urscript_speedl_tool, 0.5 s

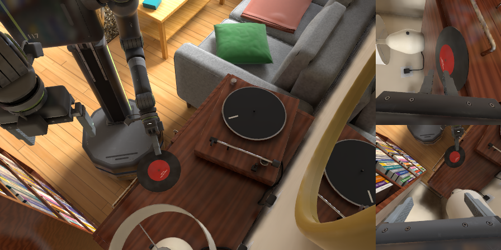R -265 464 249, 0 100 0, 99 0 15, 110. L -140 952 428, 25 37 -89, -5 93 37, 20. Camera 998, -2 87 50, 100 2 0

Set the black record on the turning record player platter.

speedl(in_tool([0.000, 0.000, 0.001, 0.00, 0.00, 0.00]), a=5) # right
rq_move(0) # right
speedl(in_tool([0.003, 0.087, -0.084, 0.56, 0.10, -0.03]), a=5) # left
rq_move(209) # left
